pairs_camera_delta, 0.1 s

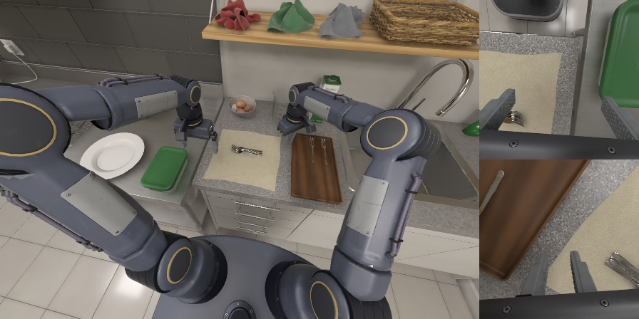R 204 -81 748, 0 59 81, -87 40 -30, 28. L -144 -44 627, 0 59 81, -98 -17 13, 110. Base. Head 11 54. Camera 636, 0 -59 -81

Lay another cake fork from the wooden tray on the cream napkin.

R: position x=+36 y=+2 z=+2 rotation rx=-0.1 ry=+5.0 rz=+6.8 | L: position x=+0 y=+0 z=+0 | base forward=+0 left=+0 turn_left=+0.0
